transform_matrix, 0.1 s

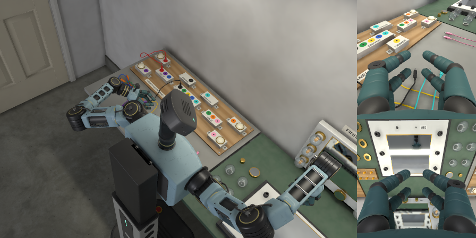R 321 -458 390, 0 0 -100, 0 100 0, 20, tips 19 -18 131, 19 18 131, -19 18 131, -19 -18 131. L 286 406 128, 58 -70 -41, -77 -64 0, 19, tips 19 18 131, 19 -18 131, -19 -18 131, -19 17 131. Base. Camera -430 -520 1500, 44 43 -79, 76 -64 7
right matrix: -1.000 0.000 -0.001 0.321 0.000 1.000 0.001 -0.458 0.001 0.001 -1.000 0.390; gripper: 0.020; thumb: 0.019 -0.018 0.131; index: 0.019 0.018 0.131; middle: -0.019 0.018 0.131; ring: -0.019 -0.018 0.131
left matrix: 0.268 -0.769 0.581 0.286 -0.315 -0.640 -0.701 0.406 0.910 0.005 -0.414 0.128; gripper: 0.019; thumb: 0.019 0.018 0.131; index: 0.019 -0.018 0.131; middle: -0.019 -0.018 0.131; ring: -0.019 0.017 0.131
base: 0.000 0.000 0.000

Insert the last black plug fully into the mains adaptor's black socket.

right matrix: -1.000 0.000 -0.001 0.322 0.000 1.000 0.001 -0.457 0.001 0.001 -1.000 0.390; index: 0.019 0.019 0.131; middle: -0.019 0.019 0.131; ring: -0.019 -0.019 0.131
left matrix: 0.201 -0.780 0.593 0.287 -0.243 -0.626 -0.741 0.410 0.949 0.005 -0.315 0.088; gripper: 0.020; index: 0.019 -0.019 0.131; ring: -0.019 0.019 0.131
